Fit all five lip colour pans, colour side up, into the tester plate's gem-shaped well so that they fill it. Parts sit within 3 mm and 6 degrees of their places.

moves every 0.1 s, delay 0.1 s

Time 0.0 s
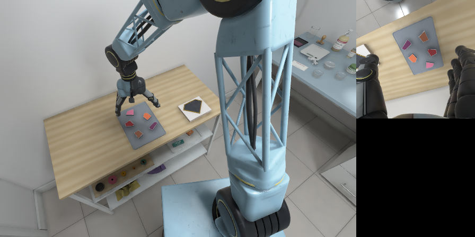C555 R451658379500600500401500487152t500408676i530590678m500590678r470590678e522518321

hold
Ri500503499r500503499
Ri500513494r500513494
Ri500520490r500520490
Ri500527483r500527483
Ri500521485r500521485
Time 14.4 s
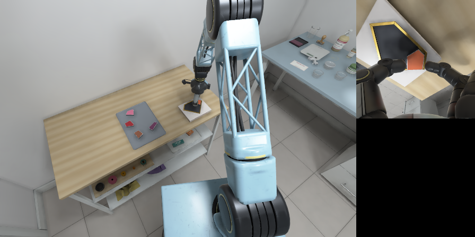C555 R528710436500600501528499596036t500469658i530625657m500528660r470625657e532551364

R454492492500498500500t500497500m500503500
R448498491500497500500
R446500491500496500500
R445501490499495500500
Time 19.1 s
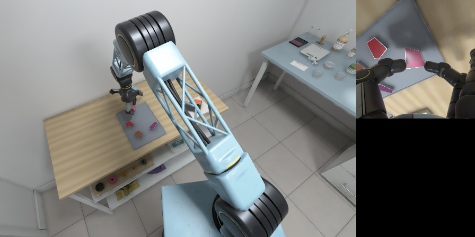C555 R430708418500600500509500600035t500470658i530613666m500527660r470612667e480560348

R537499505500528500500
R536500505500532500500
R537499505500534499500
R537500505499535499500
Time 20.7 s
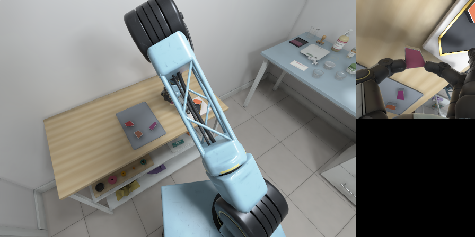C555 R494706427500600500587500451035t500470658i530610668m500527660r470611667e487553348

R536500504500526499500
R535501504500520500500
R535502505500514500500
R530504504500508499500
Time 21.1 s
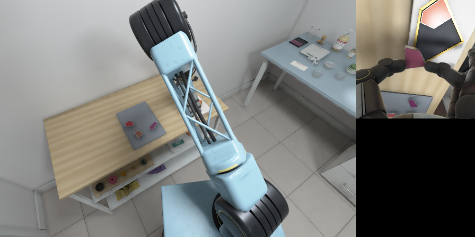C555 R509706428500600500561500421035t500470658i530610668m500527660r470611667e490554350

R519506502500504500500
R509506501
hold
R500500500
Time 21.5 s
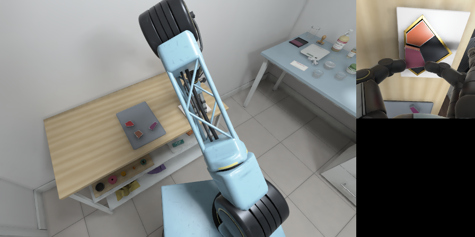C555 R518709430499600500554500416035t500470658i530610668m500527660r470611667e494556354

hold
hold
R500502499501500499500
R499504498
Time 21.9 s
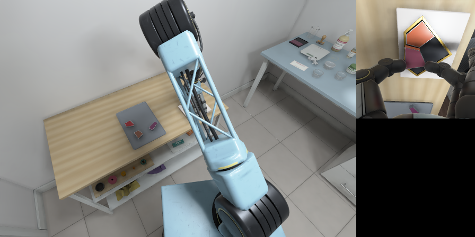C555 R518709430500600500554500416035t500470658i530610668m500527660r470611667e494556354

R498504497501501500500
R499503498
R499505498
R499507499
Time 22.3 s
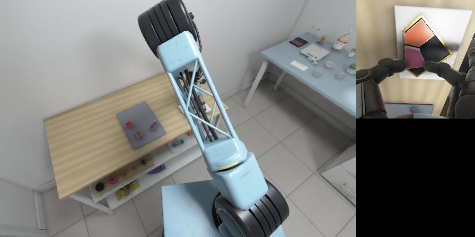C555 R518710429500600501553501415035t500470658i530610668m500527660r470611667e493556354

R500508500
R501506501
R501503502
R501501503
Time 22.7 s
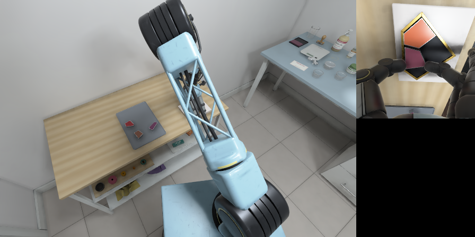C555 R518713429500600501553501415035t500470658i530610668m500527660r470611667e493558355

hold
R501500501m500498500r500499501
hold
hold
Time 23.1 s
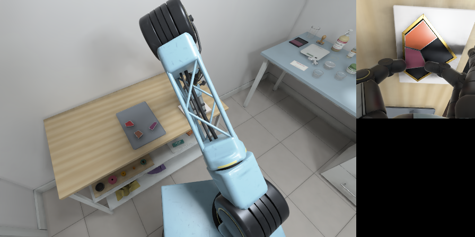C555 R518714430500600501553501415035t500470658i530610668m500527660r470611667e493558356

hold
Rt500501500m500498500
Rt500499500m500499500
Rm500501500
Rt500499500
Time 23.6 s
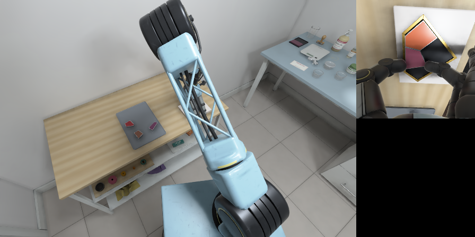C555 R518714430500600501553501415035t500470658i530610668m500528661r470610668e493558356

Rt500498500m500502500
Rt500497500i500507495m500503500r500507495
Rt500498500i500510493r500511492
Ri500511492r500511492
Ri500507494r500507494
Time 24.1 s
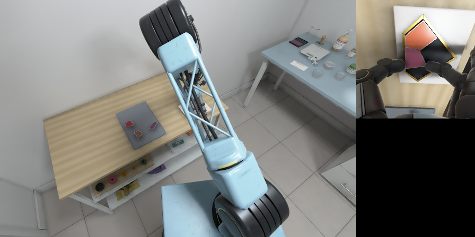C555 R518714430500600501553501415040t500467658i530616664m500530661r470616664e493558356

Ri500504496r500504496
Ri500503498
hold
Rr500501499
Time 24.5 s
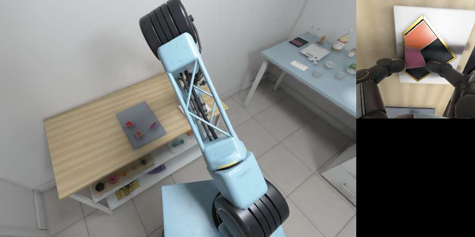C555 R518714430500600501553501415041t500467658i530624657m500531661r470624657e493558356

R500499500
R499494499
R497486498
R487482495500498500500
R471486489500495500500
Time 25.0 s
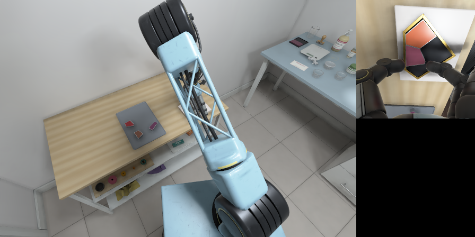C555 R517711429500600502553501415041t500467658i530624657m500531661r470624657e493556354

R461492485500489499500t500499500m500501500
R458497483500483499500
R456500483499476500500
R453501483499470500500
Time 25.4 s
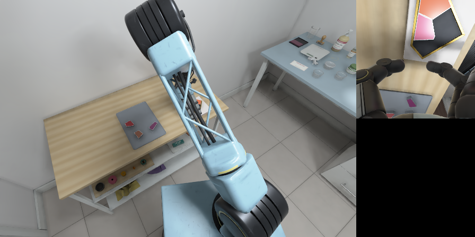C555 R503707424500600502566501425042t500466658i530624657m500532661r470624657e487552346

R450501482499466500500m500500499
R448500480499465501500
R448500480500465501500
R448500480500464500500
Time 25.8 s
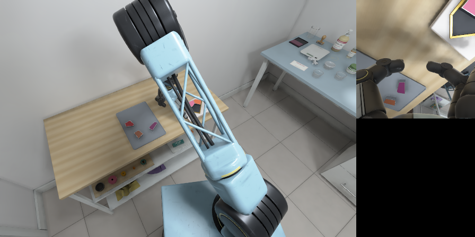C555 R482707415500600501594500465042t500466658i530624657m500532660r470624657e483549341

R447501480499464500500
R448501480499465500500
R449501480499465501500
R449500480500465501500
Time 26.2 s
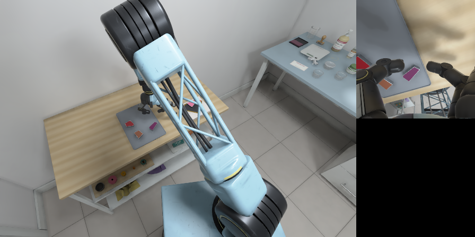C555 R459707407500600500598500518042t500466658i530624657m500532660r470624657e478549336

R452500482500469500500
R456500483500474500500
R459501484500480500500
R461503486500487501500
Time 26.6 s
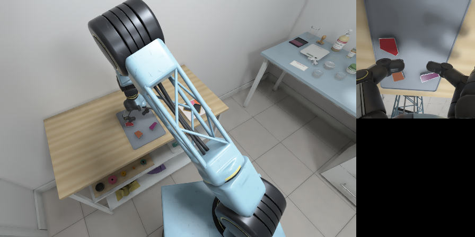C555 R438708399501600500579499561042t500466658i530624657m500532660r470624657e473550332

R469506488499493501500
R482510493500497500500
R493509497
R497504499500500501500
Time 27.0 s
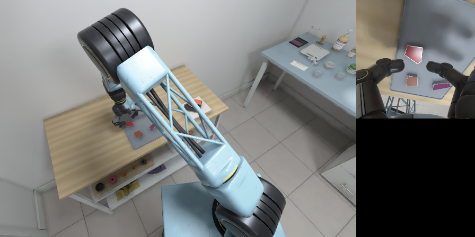C555 R425710393501600500570500571042t500466658i530624657m500532660r470624657e467554330

hold
hold
hold
R501504500
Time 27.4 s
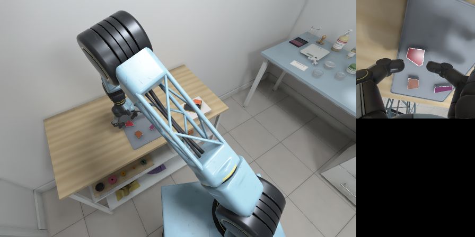C555 R424711393500600500570500572042t500466658i530624657m500532660r470624657e467555330

R501509500
R500513499
R500513500
R500510500
